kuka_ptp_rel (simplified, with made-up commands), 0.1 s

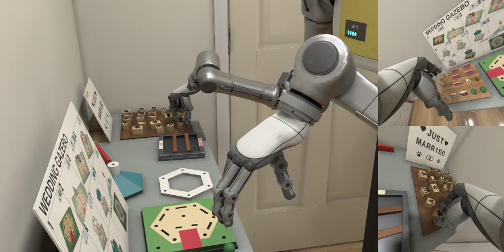R joints -13 12 22 117 -8 -81 41, 353 -576 33, 0 0 -100, 48 -88 0, 9, tips 15 32 134, 17 67 135, 7 48 77, -11 43 69. L joints 30 44 -39 134 25 -99 62, 552 200 218, 0 0 -100, -100 0 0, 104, tips 9 10 133, 25 -112 135, 6 -113 135, -11 -113 131. Torso joints 811. Base. Camera 866 688 596, -36 -84 -39, -91 41 -5

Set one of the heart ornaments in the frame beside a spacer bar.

R: PTP_REL {A1 0.02, A2 0.04, A3 0.03, A4 0.13, A5 0.04, A6 -0.16, A7 -0.03}
R: GRIP(0.0)
R: SET_middle({middle_x 0.1, middle_y 0.2, middle_z -1.6})
R: SET_ring({ring_x 0.0, ring_y 0.0, ring_z -1.2})
